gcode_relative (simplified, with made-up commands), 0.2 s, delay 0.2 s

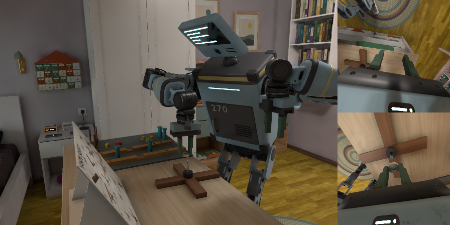R 497 36 114, 0 -2 -100, 86 -51 1, 28. L 379 331 223, 1 0 -100, 49 87 0, 52. Base. Camera 1213 634 482, -71 -67 -22, -68 73 -3

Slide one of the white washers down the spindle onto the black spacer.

T1 G91 G1 X5.9 Y10.8 Z-1.7 A0.0 B0.0 C0.0 S18.4
